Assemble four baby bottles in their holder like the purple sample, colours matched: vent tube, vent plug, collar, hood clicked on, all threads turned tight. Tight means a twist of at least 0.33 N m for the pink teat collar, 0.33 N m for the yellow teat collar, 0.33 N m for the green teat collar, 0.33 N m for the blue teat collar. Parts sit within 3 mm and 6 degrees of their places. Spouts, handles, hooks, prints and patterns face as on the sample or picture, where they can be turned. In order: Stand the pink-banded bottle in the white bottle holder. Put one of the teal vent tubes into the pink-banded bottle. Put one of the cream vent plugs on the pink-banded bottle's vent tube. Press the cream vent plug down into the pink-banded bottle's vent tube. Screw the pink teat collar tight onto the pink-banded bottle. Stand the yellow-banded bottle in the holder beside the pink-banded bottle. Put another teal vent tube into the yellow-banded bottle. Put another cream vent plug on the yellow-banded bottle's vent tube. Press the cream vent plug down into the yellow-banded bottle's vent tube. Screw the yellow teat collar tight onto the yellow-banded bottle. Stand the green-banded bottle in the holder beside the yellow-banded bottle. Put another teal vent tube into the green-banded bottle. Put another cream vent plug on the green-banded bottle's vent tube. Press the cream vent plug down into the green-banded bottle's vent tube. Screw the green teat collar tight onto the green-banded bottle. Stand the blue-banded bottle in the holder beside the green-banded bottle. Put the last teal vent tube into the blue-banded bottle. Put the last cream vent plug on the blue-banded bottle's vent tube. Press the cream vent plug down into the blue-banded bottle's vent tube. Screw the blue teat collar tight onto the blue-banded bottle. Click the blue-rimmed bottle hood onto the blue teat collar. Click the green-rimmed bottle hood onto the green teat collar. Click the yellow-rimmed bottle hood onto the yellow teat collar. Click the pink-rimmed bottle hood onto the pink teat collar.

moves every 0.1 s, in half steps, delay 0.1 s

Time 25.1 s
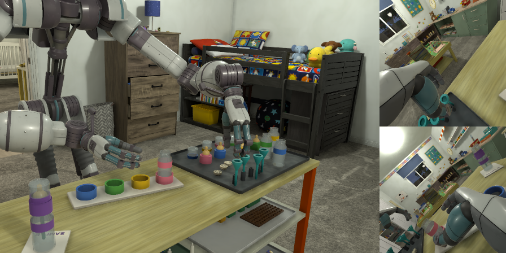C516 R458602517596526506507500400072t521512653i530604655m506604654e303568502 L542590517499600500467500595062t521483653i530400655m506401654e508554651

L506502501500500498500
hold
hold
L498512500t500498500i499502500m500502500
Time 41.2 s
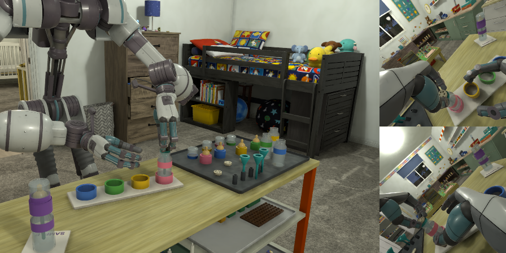C516 R458602517596526506507500400072t521512653i530604655m506604654e303568502 L483590519500600500468500595023t523465654i531422655m505422653e497567653

L500504500500498500500t500499500i499499500m500498501
Lt500500499i500498500m500497501
L500500500t500504500i500494500m500493501
L500496500t499506499i500491499m500489501
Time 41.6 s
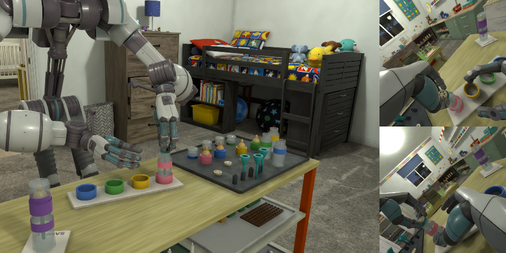C516 R458602517596526506507500400072t521512653i530604655m506604654e303568502 L483590519500600499467500594027t523466653i530419655m505419654e496568653

L500488500t499505500i500494500
L500480500t499502500i500498500m500498500
L502476498
L503476494
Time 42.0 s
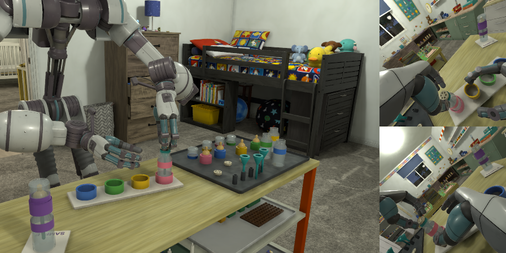C516 R458602517596526506507500400072t521512653i530604655m506604654e303568502 L483586519500600500467500594037t522471653i530413655m505413654e497567652

L511482483
L518492474
L522500471
L520506473
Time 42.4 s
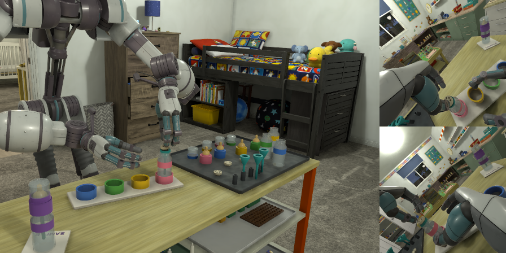C516 R458602517596526506507500400072t521512653i530604655m506604654e303568502 L486584515500600500467500594037t522471653i530414655m505413654e498565647

L513514482
L505520493
L502522498
L500522500
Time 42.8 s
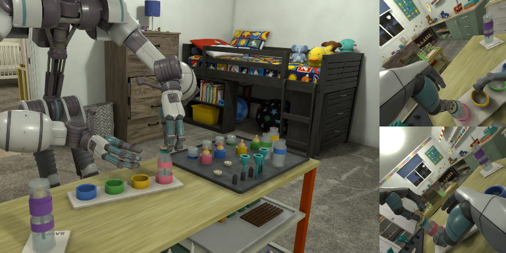C516 R458602517596526506507500400072t521512653i530604655m506604654e303568502 L488587512500600500467500595037t522471653i530414655m505413654e498566646

L500522500
L500526502
L500528502
hold
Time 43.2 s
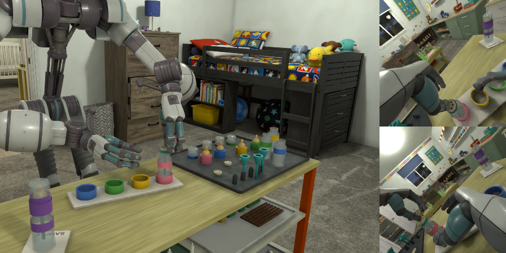C516 R458602517596526506507500400072t521512653i530604655m506604654e303568502 L487588512499600500467499595035t521469652i530414655m505413654e497566646

hold
hold
R517506496 L502508500t500505501i500498500m500498500
R531510498 L503486505t501509502i500494500m500494501
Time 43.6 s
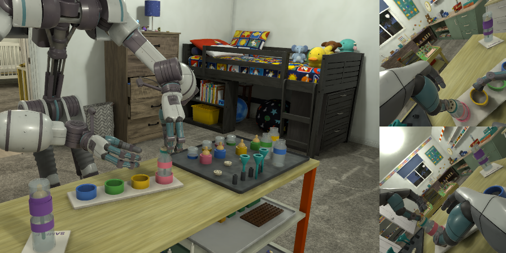C516 R459603517596526506507500400072t521512653i530604655m506604654e303569502 L487588512499600501467498595035t521469653i530413655m505413654e497566645

R541512498 L517458525496506497500t501515501i500491500m500491500
R544512500 L531438551496512497500t500514500i500489500m500489500e537462550
R544514502 L545454577498516500500t500507499e541456581
R544516504 L553484593500518502500t500502500
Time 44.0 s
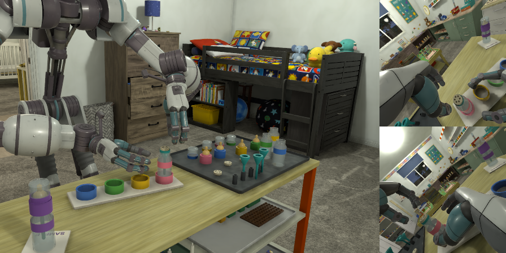C516 R467605517596525507507500400072t521512653i530604655m506604654e309572503 L492579519501600500473500596060t522484654i530403655m505403654e501562651

R544516502 L559512597500518502500t500499500
R544514502 L557532597500520502500
R536512503 L555544595502520500500
R526508502 L553548593502520500500
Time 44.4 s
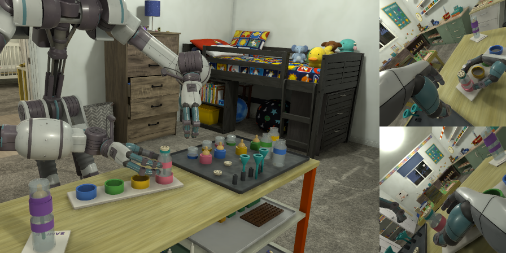C516 R476609517596526507507500400072t521512653i530604655m506604654e318576506 L503583540500600500487500599063t521484653i530401655m505400654e506555674

R520506501 L551552590500520502500
R516506500 L552554588500520502500
R510504501 L550552584500518500500
L547548578502516500500
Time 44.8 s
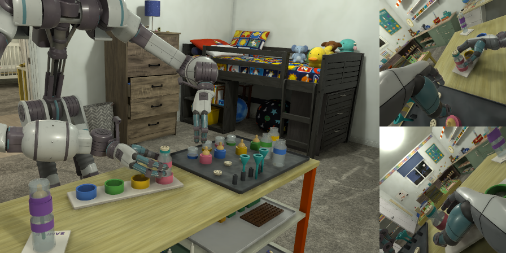C516 R480610518596526506507500400072t521512653i530604655m506604654e323578507 L516595561500600500503500600063t521484653i530401655m505400654e505545699

L535538562502510500500
L522526540500504502500
L511514520
hold
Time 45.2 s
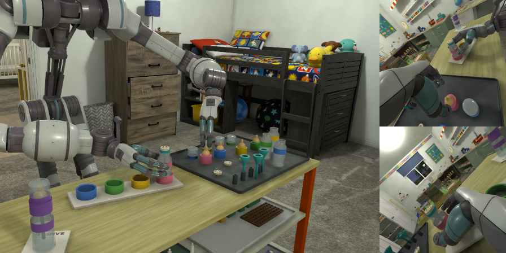C516 R480610518596526506507500400072t521512653i530604655m506604654e323578507 L521601570500600499508501600063t521484653i530401655m505400654e504541706

hold
L498502500
hold
R500500500
Rt500504500i500497500m500497500 L500510500
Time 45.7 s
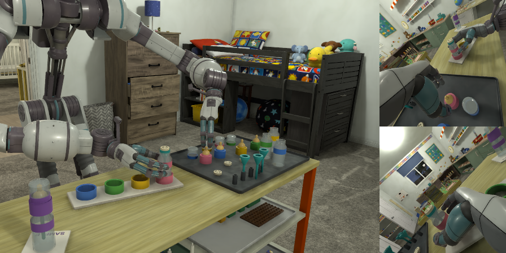C516 R480610518596526506507500400072t521512653i530604655m506604654e323578507 L521601570500600500508500600063t521484653i530401655m505400654e504540707

Ri500496500m500495500 L498528500
Ri500496500m500496500 L498550502
Rt500507500i500496500 L500570502
Rt500501500i500499500 L500570500
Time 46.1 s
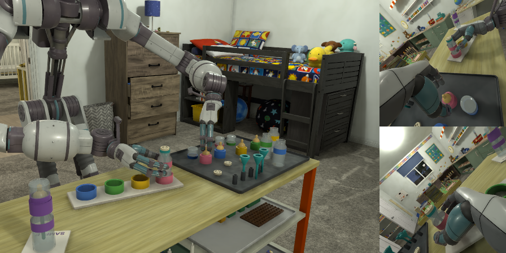C516 R480610518596526506507500400064t522515653i530600655m506600655e323578507 L521608570500600500508500600063t521484653i530401655m505400654e502544706

Rt500504500i500497500m500498500 L498554500
Rt500498500i500501500m500499500 L500532500500500498500
hold
Ri500501500m500501500
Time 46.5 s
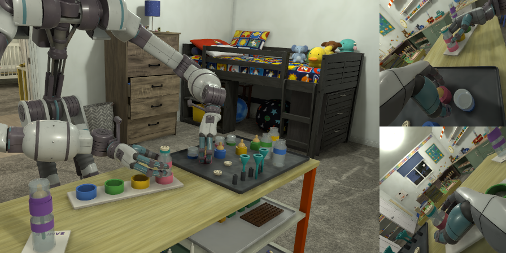C516 R480610518596526506507500400060t522518653i530599655m506599655e323578507 L521619570500600500508500600063t521484653i530401655m505400654e500547705

hold
L500500500
Lt500496500i500504500m500503500
Lt500495500i500505500m500505500
Lt500495500i500505500
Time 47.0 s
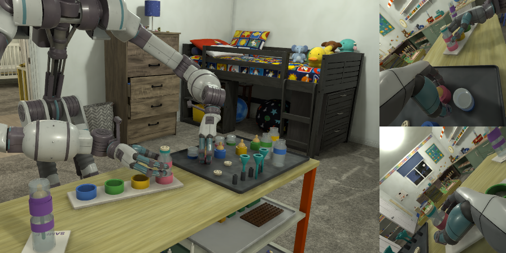C516 R480610518596526506507500400062t521517653i530600655m506600655e323578507 L521618570500600500508500600057t522481653i530404655m505403654e500547705

Lt500496500i500505500m500505500
Lt500496500i500505500m500505500
Lt500496500i500505500m500505500
Lt500496500i500505500m500505500
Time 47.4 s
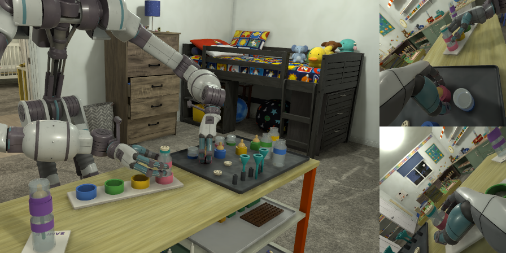C516 R480610518596526506507500400062t521517653i530600655m506600655e323578507 L521618570500600500508500600048t522477653i530409655m505408654e500547705

Lt500496500i500505500m500505500
Lt499500500i500506500m500505500
Lt500493499i500504499m500501500
Lt501479495i500512497m501505498
Lt503465490i500519494m501508497
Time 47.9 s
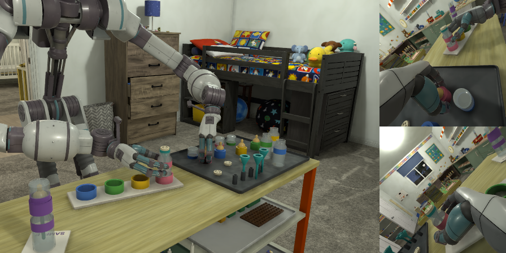C516 R480610518596526506507500400062t521517653i530600655m506600655e323578507 L521618570500600500508500600042t521475654i530414655m505412655e500547705

L500492500t504464489i499522493m501511496
L500476500t504464489i499524493m500513496
L495456491500494500500
L485438480500482500500
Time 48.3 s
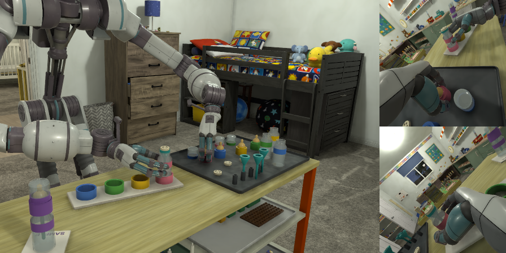C516 R480610518596526506507500400062t521517653i530600655m506600655e323578507 L521616570500600500508500600039t522472653i530414655m506412654e501547705

L474432468500472500500
L468436459500466500500
L463444450500464500500e499526464
L461448446500462500500
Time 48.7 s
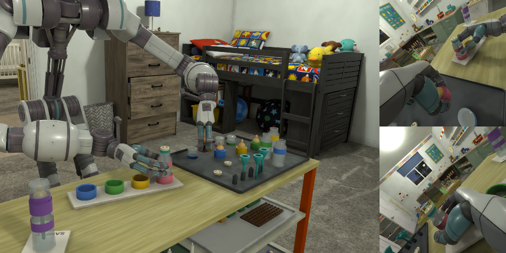C516 R480610518596526506507500400062t521517653i530600655m506600655e323578507 L515601563500600500486500599039t522472653i530414655m505413654e501549701

L460452442500460500500
L456460441502460500500
L454462439500462498500
L452462438500462498500
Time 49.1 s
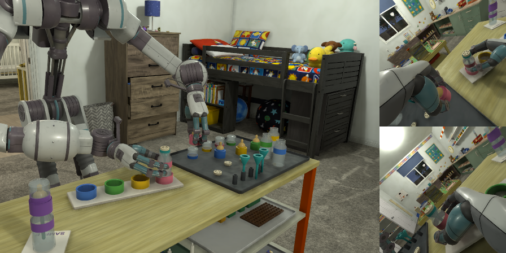C516 R480610518596526506506500400062t521517653i530600655m506600655e323578507 L507592551499600500458500591038t522472653i530414655m505413654e499560686

L452466438500462498500
L453468436502460498500
L451472434502460498500
L449476432502462498500e474534377
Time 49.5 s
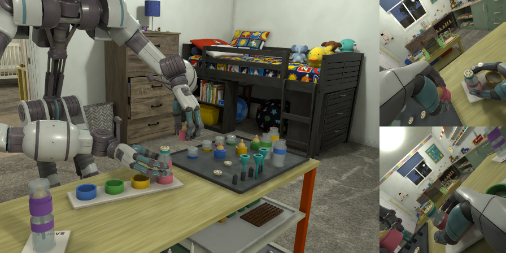C516 R480610518596526506506500400062t521517653i530600655m506600655e323578507 L498585540500600500437500577038t522472653i530414655m505413654e496568670

L449482432502464498500e469526380
L449490432502464498500e461524381
L452498438500470500500e462518399
L463506452502482500500e470512429
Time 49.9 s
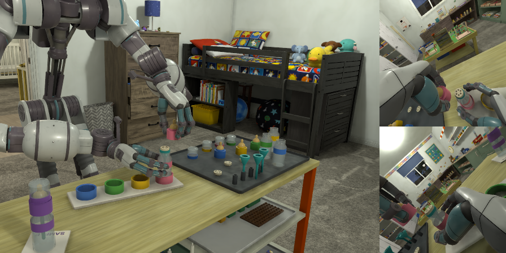C516 R480610518596526506506500400062t521517653i530600655m506600655e323578507 L488581525500600500418500557038t522472653i530414655m505413654e489574644

L478504469e482506457
L490504486500500498500e492502483
hold
hold
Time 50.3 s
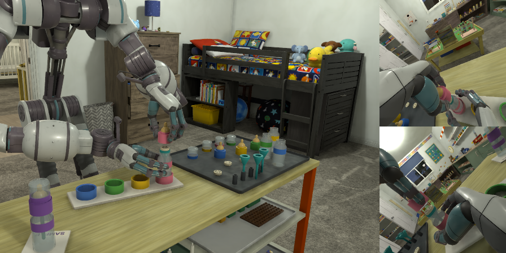C516 R480610518596526506507500400062t521517653i530600655m506600655e323578507 L483582518500600500413500550038t522472653i530414655m505413654e484576634

hold
Rt500504500i500496500m500496500 L500516502
Rt500505500i500495500m500495500 L500532502
Rt500505500i500495500m500495500 L502538502
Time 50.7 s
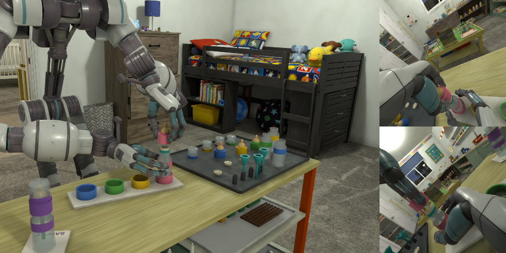C516 R480610518596526506507500400059t522518653i530598655m506598655e323578507 L483584518500600500413500550038t522472653i530414655m505413654e484577635

Rt500504500i500494500m500495500 L502532502
Rt500504500i500494500m500495500 L500528500
Ri500494500m500495500 L498528500500502500500
Rt500504500i500494500m500495500 L498516500500520500500e516492527
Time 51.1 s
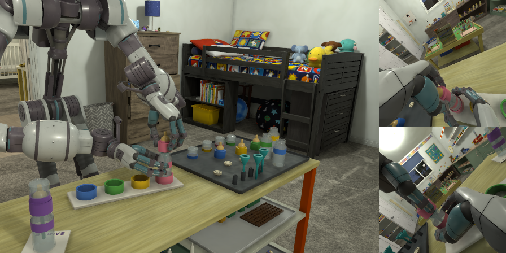C516 R480610518596526506507500400048t522523653i530591655m506592655e323578507 L483591519500600500414500550038t522472653i530414655m505413654e482579638

Rt500501500i500498500m499500500 L498506502500544500500
Rt501513498i500491498m500496499 L499504504500572502500
Rt502527493i500482495m500492497 L499504504500592502500
Rt503536490i500476493m501488496 L499504504499602504500
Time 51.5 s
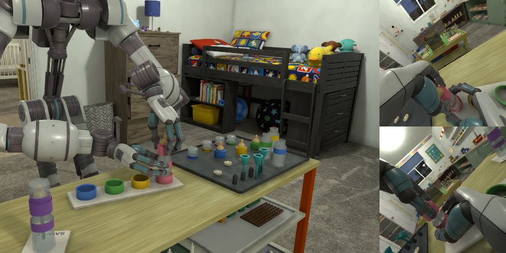C516 R480610518596526506506500400044t522525653i530589655m506590655e323578507 L482592519501600501439500579038t522472653i530414655m505413654e492572649

L499504504499604504500
Rt503536489i500474492m500487496 L501504506499600504500
L501502506499594504500
Ri499475493 L503502505499590504500
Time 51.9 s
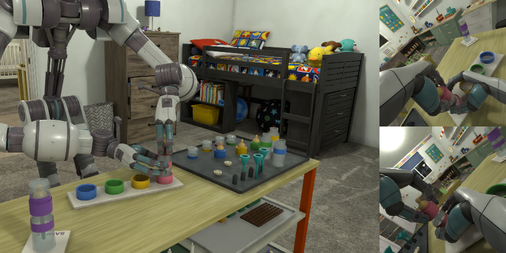C516 R480610518596526506506500400042t522526653i530588655m506589654e323578507 L482592520502600501499499600038t522472653i530414655m505413654e501562655

L504504503499590504500
L504502503501592504500
L504502503502596502500
L504502501502600502500
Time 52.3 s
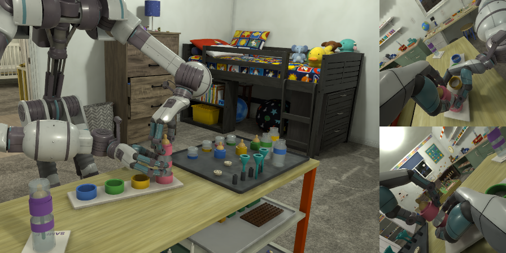C516 R480610518596526506506500400042t522526653i529588655m505589654e323578507 L482592521501600499567500574038t522472653i530414655m505413654e509551647

L504502501502602502500
L504502501502604500500
L504502501502606500500
L504502501504606499500
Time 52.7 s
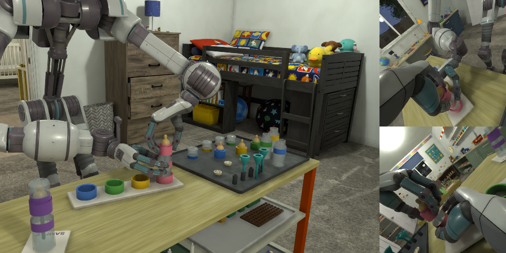C516 R480610518596526506506500400042t522526653i529588655m505589654e323578507 L483592521500600498598500518038t522472653i530414655m505413654e509547632

L504502499504606499500e491452398
L503502496502606498500e506416404
L503502496502604498500e517380410
L505500497502596498500e514370419
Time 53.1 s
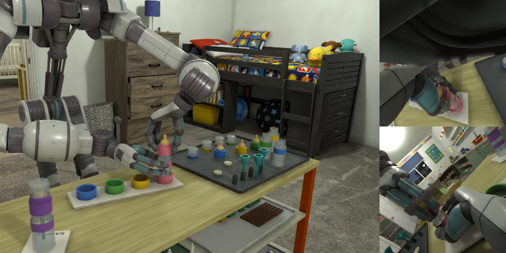C516 R480610518596526506506500400042t522526653i529588655m505589654e323578507 L484592520500600499578499437038t523472653i530414655m505413654e509529608

L504500499502578498500e505394436
L504500499502552498500e500426458
L504500501502524500500t501464489m502512496
L504500501500508500500
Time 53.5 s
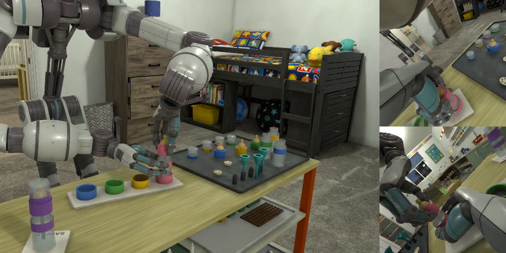C516 R480610518597525506506500400042t522526653i530588655m505589654e323578507 L484592520500600500539500408038t523472653i530414655m505413654e510513598

hold
hold
Lt502478495i499515496m500508498e501490496
L500500500500498500500t500496500i500503500m500502500e501482494
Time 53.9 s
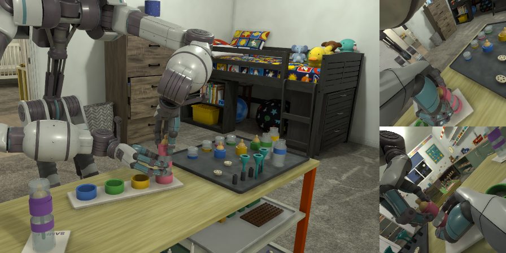C516 R480610518596526506506500400042t522526653i530588655m505589654e323578507 L485592520500600500537500407039t521473653i530414655m506413654e510513598

Lt500501500i500499500m500499500e501480494
L500500500500498500500
L500502500500498500500t501500500i500499500m500499500e503490496
L500500500500496500500i500499500m500499500
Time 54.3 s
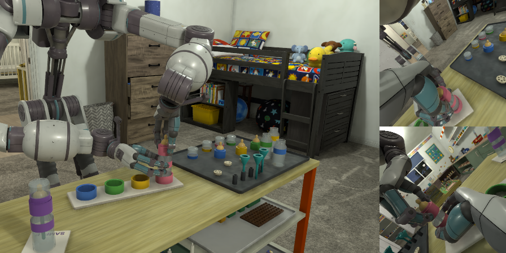C516 R480610518596526506506500400042t522526653i529588655m505589654e323578507 L485592520500600500538500408043t521475653i530413655m506411654e510510597

L500500500500482500500t501503500i500496500m500496500
L500500500500462500500t500506500i500492500m500492500
L500502502500434500500t500505500e517516539
L499500504500412500500t500502500i499496500m500497500
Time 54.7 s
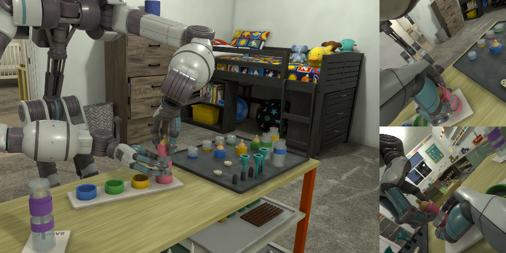C516 R480610518596526506507500400042t522526653i529588655m505589654e322578507 L484592520500600500556500417053t521479653i531407655m506405655e513511601

L497500506500400502500m500501500
L495502505500396502500
L497500504498396502500t500499500
L498500502498396502500e533512608
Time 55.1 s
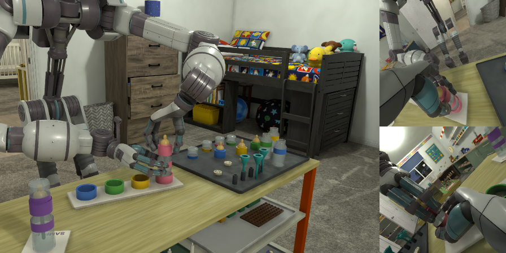C516 R480610518596526506507500400042t522526653i529588655m505589654e322578507 L484593521501600501597499476055t521480653i530405655m506405655e519517620

L496500499498396502500
L496498499498398502500
L496500499496408501500e521490588
L496498499496418499500
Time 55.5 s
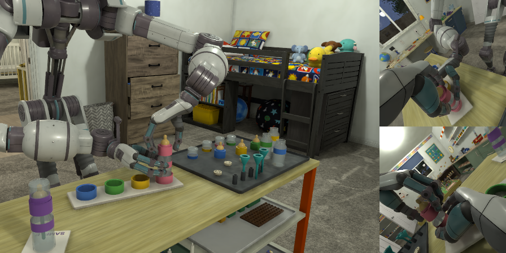C516 R480610518596526506507500400042t522526653i529588655m505589654e323578507 L483593521500600502588499548054t521479653i530405655m506405655e524516639

L496498497496426499500
L496498497496432501500
L496500497498436502500e502504539
Rt502536489m501488497 L496500497498438500500e491542537
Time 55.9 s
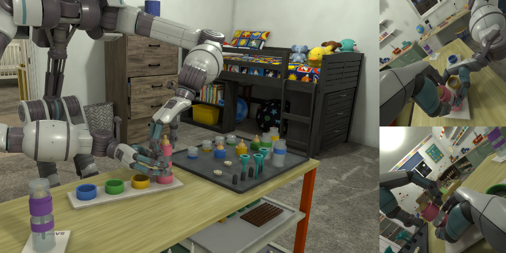C516 R480610518596526506507500400042t522526653i529588655m505589654e323578507 L482592520500600501551499586054t521479653i530405655m506405655e526513648

L496502497498434498500e478578537
L498502498498428498500
L500500498498424498500
L501498496498418498500
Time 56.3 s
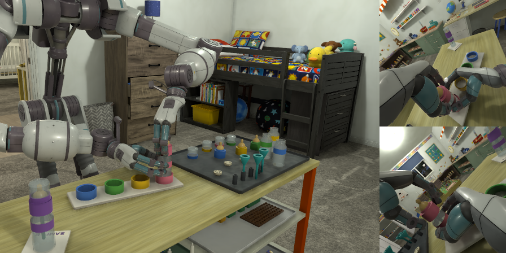C516 R480610518596526506507500400042t521526653i530588655m506589654e323578507 L482593520499600501510499599054t521479653i530405655m506405655e523525653

L499502494498412498500
L501502494501406496500
L501500494501402496500e466560430
L501498496501412496500
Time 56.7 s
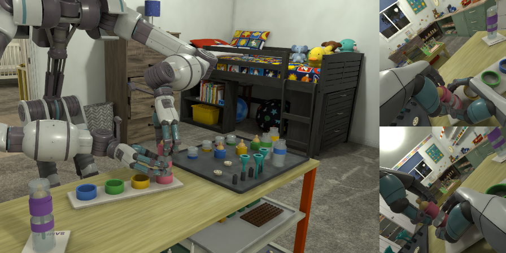C516 R480610518596526506507500400042t521526653i530588655m506589654e323578507 L482593519498600500449499586054t521479653i530405655m506405655e517537649

L501498496501430496500e476524432
L500498498503460496500
L500498500503484496500
hold
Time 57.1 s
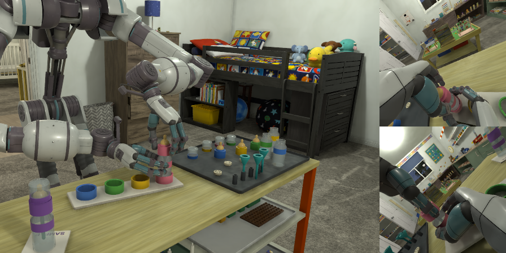C516 R480610518596526506506500400042t521526653i530588655m506589654e323578507 L483592518499600499414499551054t521479653i530405655m506405655e512543637

hold
L500500498500504498500t500498500i500502500m500502500
L500500498500508498500t500495500i500506500m500505500
L500500500500508500500t500495500m500505500
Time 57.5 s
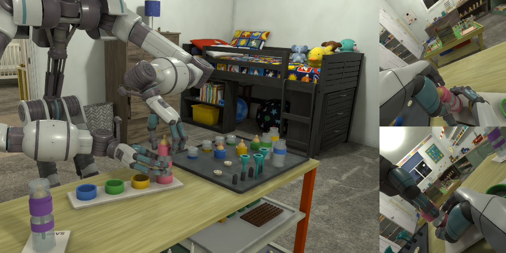C516 R480610518596526506507500400042t521526653i530588655m506589654e323578507 L483592518500600500414500551052t522479653i530406655m506406655e512543636

L500500502500508500500t500495500i500506500m500505500
L500500502500512500500t500501500i500506500m500505500
L500500500500516500500i500506500m500505500
L500502500500530502500t500493499i500505499m500502499e517478525
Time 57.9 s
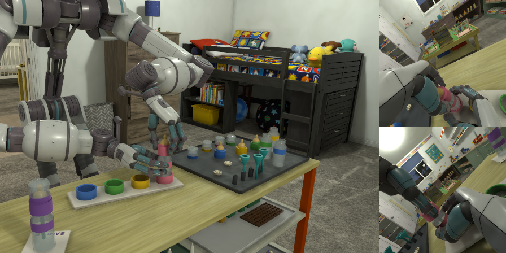C516 R480610518596526506507500400042t521526653i530588655m506589654e323578507 L483592519500600500417500556043t522475654i529412655m506411655e513543637

L498502502500546502500t501477495i500511497m500504498
L497500504500572502500t502464490i500519494m501508497
L499500504500590502500t502463489i500522493m501510497e533444565
L501500506498592502500t502464489i500524493m501513496
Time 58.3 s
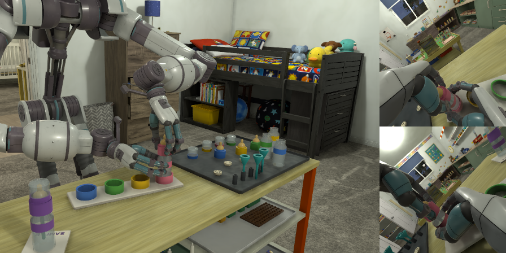C516 R480610518596526506506500400042t521526653i530588655m506589654e323578507 L482593519500600501441500581039t522473653i530414655m505412654e517537645

L501498504497586504500
L499500504499578504500e524444518
L502500502499572504500i498523493
L502500502500568502500e518446490
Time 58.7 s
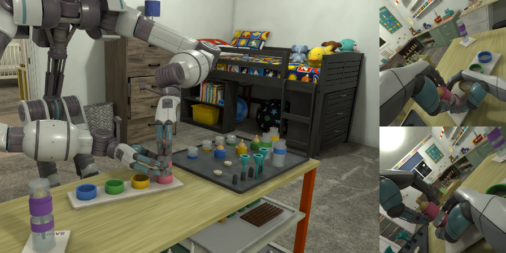C516 R480610518596526506506500400042t521526653i530588655m506589654e323578507 L482593520501600500506499600038t522472653i531415655m506412654e524522652

L504498503500564502500
L504498503500562502500
L504500501502562502500
L502500500502564502500
